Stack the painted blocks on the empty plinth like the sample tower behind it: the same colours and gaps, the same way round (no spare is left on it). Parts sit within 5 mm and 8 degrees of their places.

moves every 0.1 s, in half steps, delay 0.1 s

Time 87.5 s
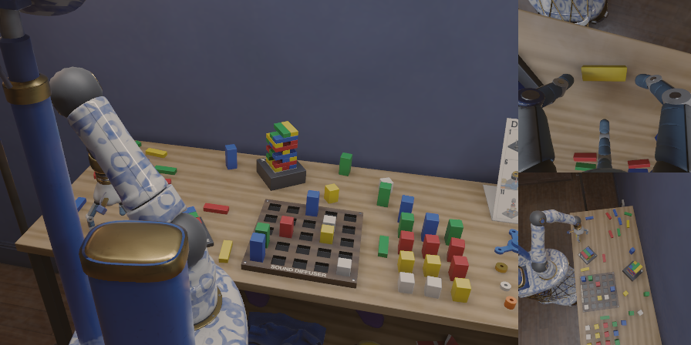C533 R406720527500600500414500551099t500442647i550529647m450529647e418598472

R503518501t500505500i498499500m502499500e489512506
R501528502t500507500i496498500m504498500
R498532501
R500526500t500503500i496498500m504498500
R502516499i496497500m504498500
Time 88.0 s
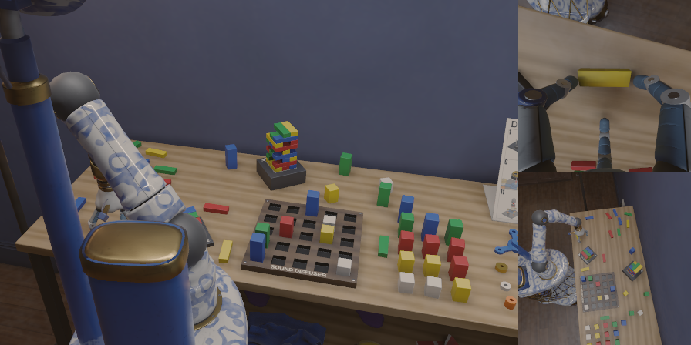C533 R406726527500600500414500551090t500448647i547527647m453527647e415602475

hold
R500502500t500501500i499499500
Rt500505500i495497500m505497500
hold
R500498500t500506499i494496499m505497499
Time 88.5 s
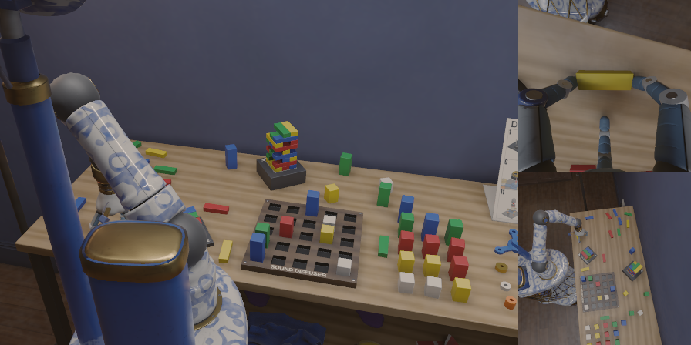C533 R406728527500600500414500551084t500449647i544526647m458524647e415603476

R500488500t500506499i494495499m504497499
R504474500500502500500t500505500i495495500m502499500
R517458500500510500500t500503500i497495500m500500501
R530448501500520500500i498495500m498501500
R544450503500528500500i499496500m498501500
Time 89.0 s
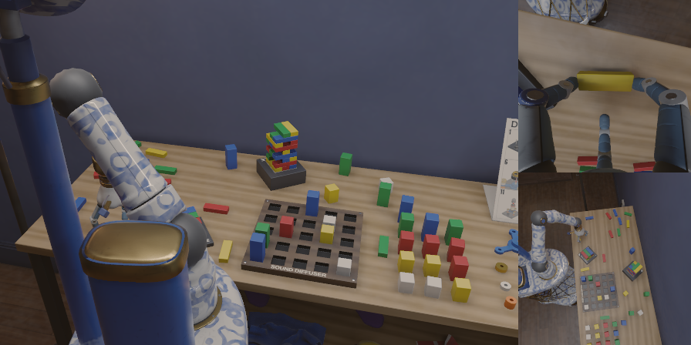C533 R408722527500600500416500554080t500451647i543527647m462522646e417599473

R552458502498534501500t500502500m498501500
R554466501499534498500m498501500e518482487
R555470503499534498500e514486486
R555474503500536500500i498497500
R556476502500536500500t500502500
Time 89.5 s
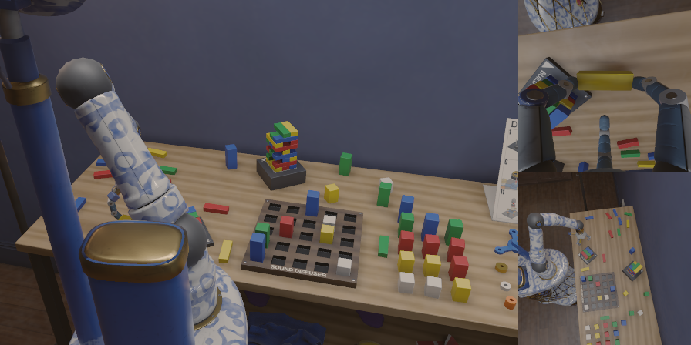C533 R423711528500600500439500579082t500450647i544526647m459523646e424593469

R556478502499534498500
R555480503499534498500
R555482503499536498500t500503500
R554482501500534500500i497496500m501500500
R555484503500534500500t500504500m501499500
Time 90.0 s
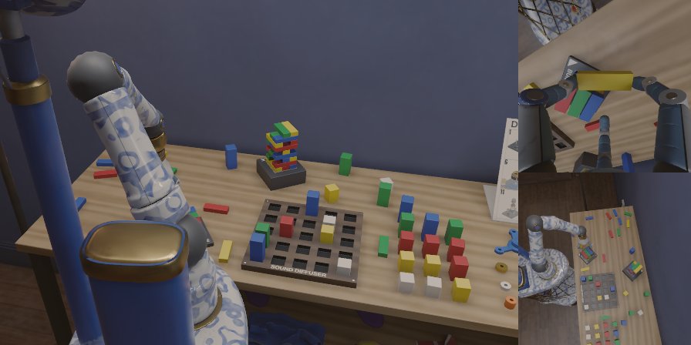C533 R438705529500600500468500595083t500450647i544526647m459523646e430589468

R555486503499534498500e503498503
R555488503499534498500t500503500e501500504
R552490502500534500500i498497500m500501500e505500507
R550494502500532500500t500502500m499501500e506502511
R544498503499528498500
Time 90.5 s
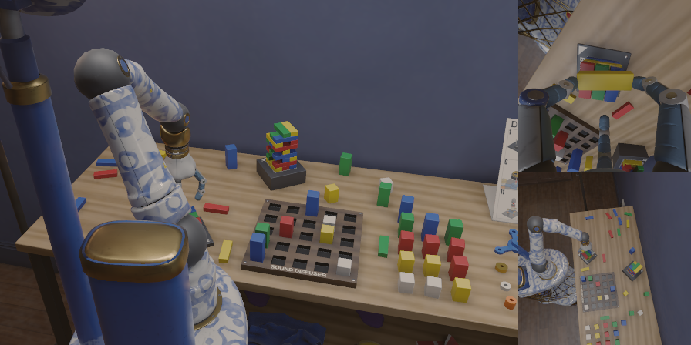C533 R453702529499600500501500600082t500450647i544526647m460523646e433588469

R530504501499520498500
R517506500500510500500
R509504501500506500500
hold
R500500500
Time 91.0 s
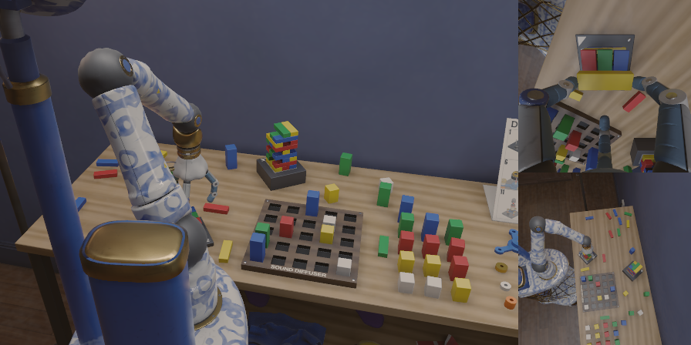C533 R459702530500600500514500599083t500450647i544526647m459524646e434589472

Ri497497499
hold
hold
R500508500
R500516500500498500500
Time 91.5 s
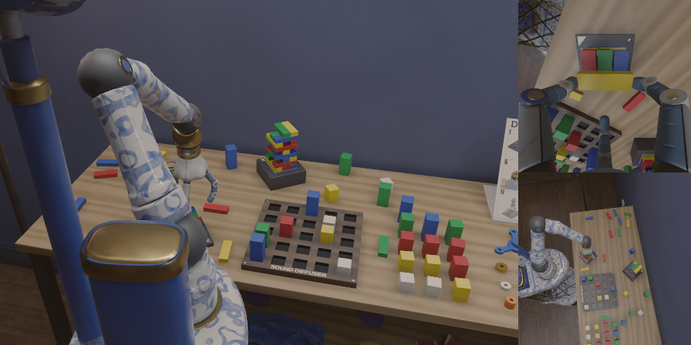C533 R459703530500600500514500599083t500450647i544526646m459524646e433589472

R500522500
R500526500i499498500
R500522500t500501500i499499500
R500514500t500499500i501500500
R500506500t500498500i501501500m499501500
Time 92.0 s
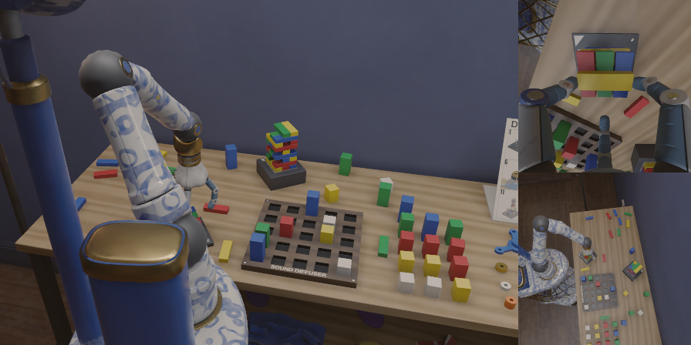C533 R459709530500600500514500599083t500450647i544527646m459524646e432591476

Rt500498500i502501500m498501500
Rt500497500i502501500m497502500
Rt500494500i505502500m493504500
Rm492504500
hold
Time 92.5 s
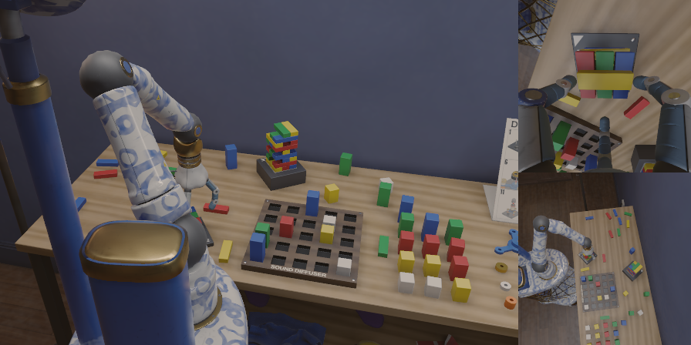C533 R459709530500600500514500599090t500446647i546528646m456525646e432592476

hold
R500486500
R500472504500498500500
R500466523500490500500
R501466547500482500500
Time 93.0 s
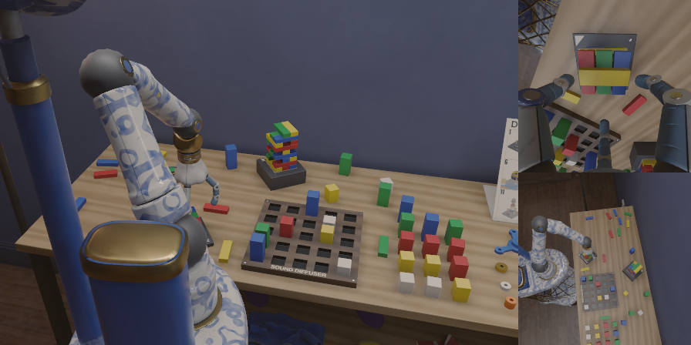C533 R459705531500600500512500599099t500442647i549529646m450528646e433590474

R502482572500474500500e493524539
R501498592500466500500e492540563
R500512601500462500500e500546573
R502520600502462499500e507550574
R502526600503462501500e511556575
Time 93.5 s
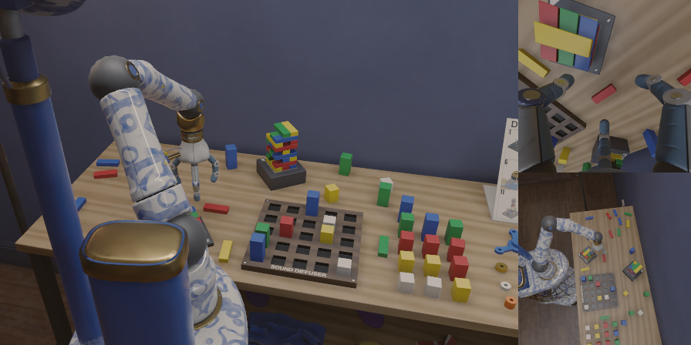C533 R459703550500600499486501599099t500442647i549529646m450528646e433598487

R499532599503464501500e517562573
R501536594503466501500e519564568
R502538583503470501500
R500534558503478501500
R501526530503488501500
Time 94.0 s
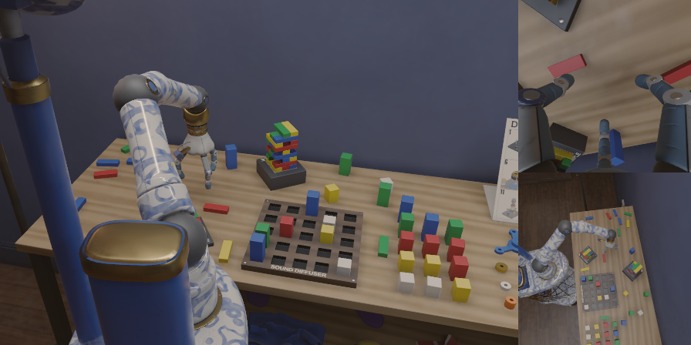C533 R459713578500600499453501588099t500442647i549529646m450528646e437615506

R500512511
hold
hold
hold
B500502500
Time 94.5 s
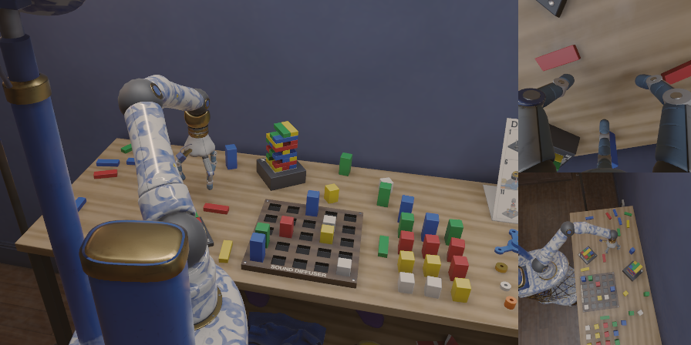C533 R460715580500600500450500587099t500442647i549529646m450528646e439619509

B501506499
B501513497
B502520495
B503527494
B504532493
